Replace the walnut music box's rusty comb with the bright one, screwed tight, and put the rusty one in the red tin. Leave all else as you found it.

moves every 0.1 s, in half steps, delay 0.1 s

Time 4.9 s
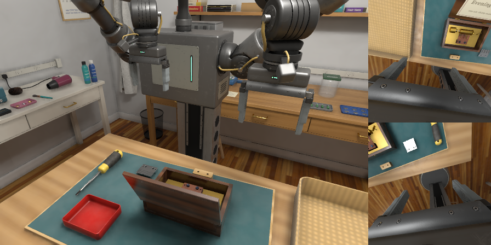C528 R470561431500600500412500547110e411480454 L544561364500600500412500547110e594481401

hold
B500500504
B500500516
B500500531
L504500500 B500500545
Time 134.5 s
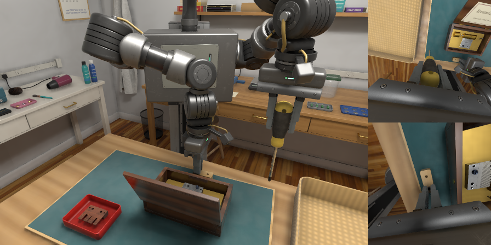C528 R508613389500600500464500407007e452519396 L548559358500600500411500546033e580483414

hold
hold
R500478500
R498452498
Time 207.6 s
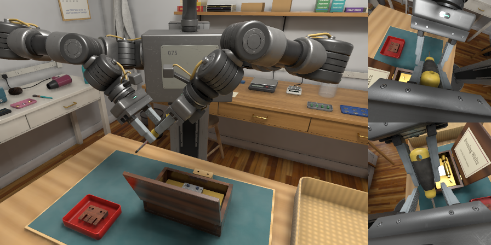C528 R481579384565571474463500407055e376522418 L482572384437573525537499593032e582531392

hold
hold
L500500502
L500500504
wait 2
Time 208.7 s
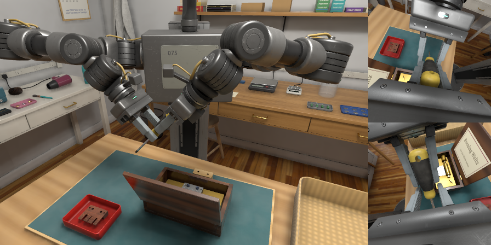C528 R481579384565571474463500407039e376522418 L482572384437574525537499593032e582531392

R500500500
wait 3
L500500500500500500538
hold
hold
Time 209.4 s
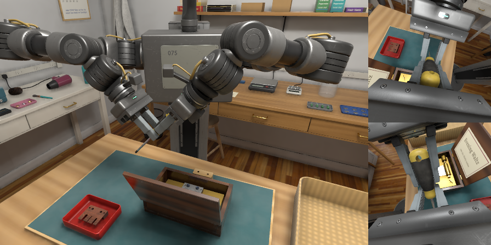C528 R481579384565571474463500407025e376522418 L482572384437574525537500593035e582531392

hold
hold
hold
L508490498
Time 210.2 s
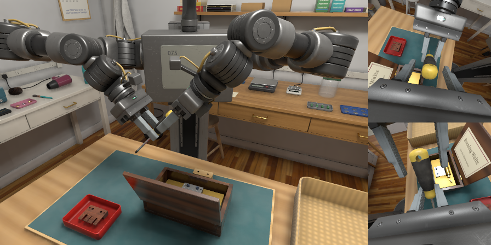C528 R481579384565571474463500407025e376522418 L486568383437574525537500593070e585529393

L540452487
R490504502498492504500 L524472491
R474514507494478512500 L510488496
R452526514491458522500
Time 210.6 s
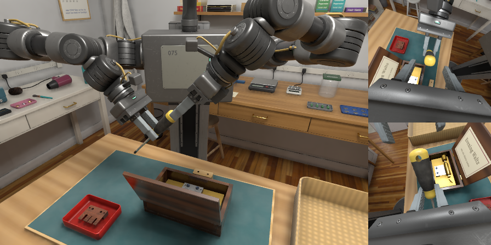C528 R480580385565573476467499406025e375522418 L495557379437573525537500593070e590522396

R433536520485438533500
R417546525483424541500e498476510
R409550525482418547500
R403550525480414549500
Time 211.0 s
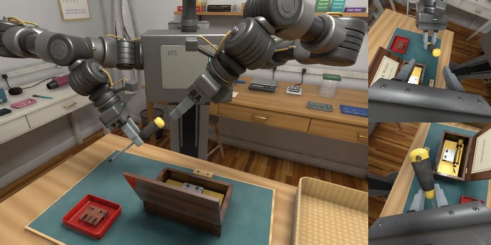C528 R465588389552585495514486402025e373521421 L494557379437574525537499593070e590521396

R401550523480412549500
R399550522482414549500e528466489
R399548518482416549500e530468487
R414554513483426541500e525486485
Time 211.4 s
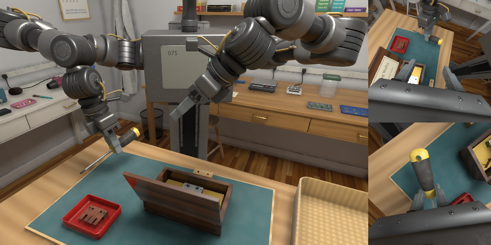C528 R444599394519598505573489433025e378514420 L495557379437574525537499593070e590521396

R440564508487448528500
R466570505493470518500
R486564502
R496550502
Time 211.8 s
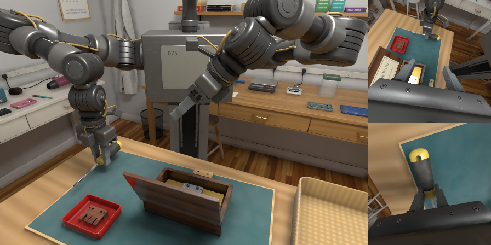C528 R433610396500600501592500460025e381516416 L495557379437574525537500593070e590521396

R500534502
R500518500
R502508500
hold
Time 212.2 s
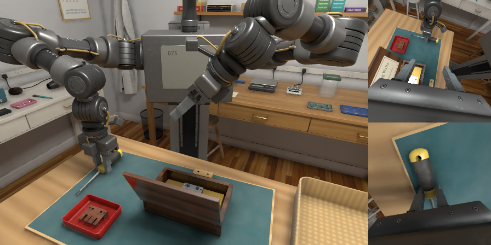C528 R433619396499600501592501461025e382521413 L495557379437574525537500593070e590521396

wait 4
R500498500
hold
hold
R500498500500500500529
hold
hold
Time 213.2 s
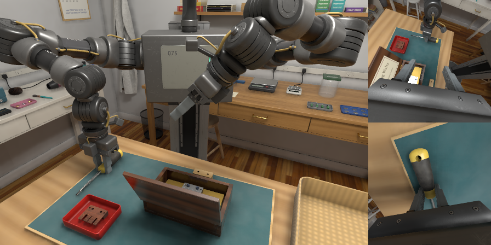C528 R433619396500600500592501461025e382521413 L495557379437574525537500593070e590521396

hold
hold
hold
R500496502
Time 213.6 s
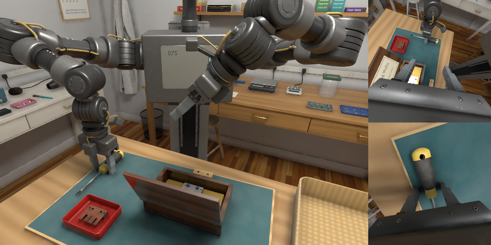C528 R433618396500600500592501461054e382521413 L495557379437574525537500593070e590521396

R500482502
R500464500
R500448500
R500434500e499452520
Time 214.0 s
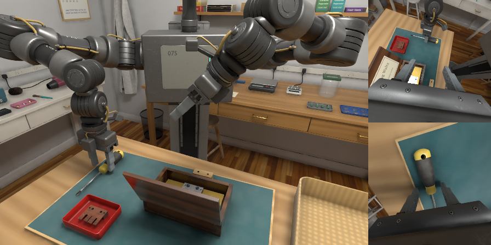C528 R433613396500600500592501461054e381519414 L495557379437574525537499593070e590521396

R502416500e499440528
R502404500e499438532
R500406502e499442534
R500418500e503440534
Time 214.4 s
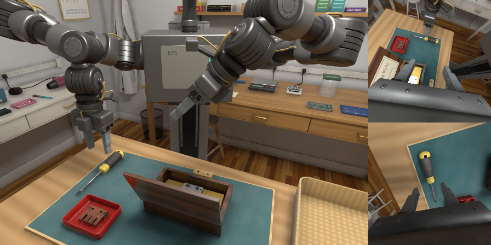C528 R433595396500600500592500461054e381508420 L495557379437574525537499593070e590522396

R500440500e509446530
R500458500e509462522
R500478500e504482510
Re502494502
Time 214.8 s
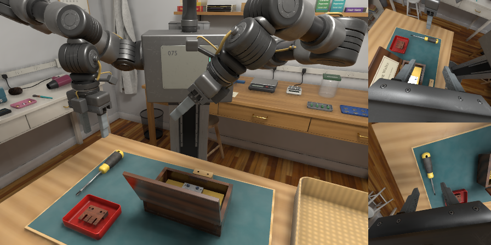C528 R433584396500600500592500461054e382497426 L495557379437574525537500593070e590522396

hold
hold
hold
hold
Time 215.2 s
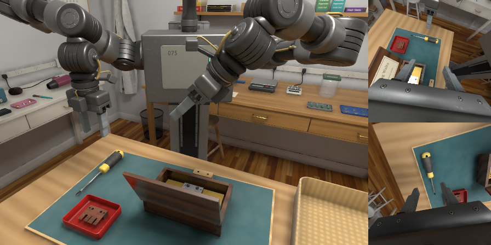C528 R433584396500600500592501461054e382496426 L494557379437574525537499593070e590521396

hold
hold
hold
hold
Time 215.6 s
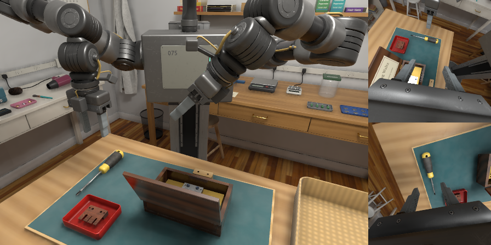C528 R433583396500600500592501461054e383496426 L495557379437574525537500593070e590521396

hold
hold
hold
hold
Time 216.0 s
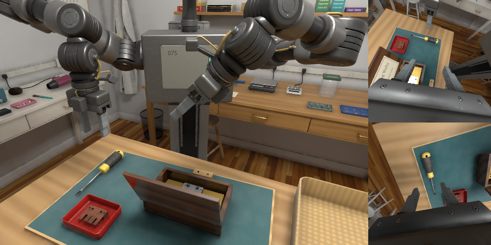C528 R433584396500600500592501461054e383496426 L495557379437574525537500593070e590521396

done
